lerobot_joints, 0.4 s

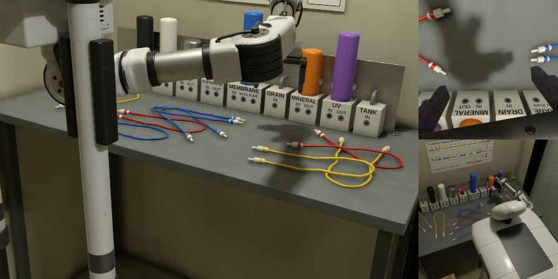R joints 71 99 -80 91 98 -90 7, 763 -219 140, 16 4 -99, -25 97 0, 110. Torso joints 591. Base. Camera -470 -717 479, 81 46 -36, 51 -86 4
{"j1.pos": 71.4, "j2.pos": 99.0, "j3.pos": -80.0, "j4.pos": 91.2, "j5.pos": 98.3, "j6.pos": -90.4, "j7.pos": 6.6, "grip.pos": 100, "t1.pos": 590.6, "forward.pos": 0.0, "left.pos": 0.0, "turn_left.pos": 0.0}

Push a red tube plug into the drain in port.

{"j1.pos": 76.4, "j2.pos": 87.5, "j3.pos": -76.5, "j4.pos": 74.8, "j5.pos": 100.8, "j6.pos": -82.7, "j7.pos": -40.1, "grip.pos": 44, "t1.pos": 584.5, "forward.pos": -0.1, "left.pos": -0.2, "turn_left.pos": 0.0}
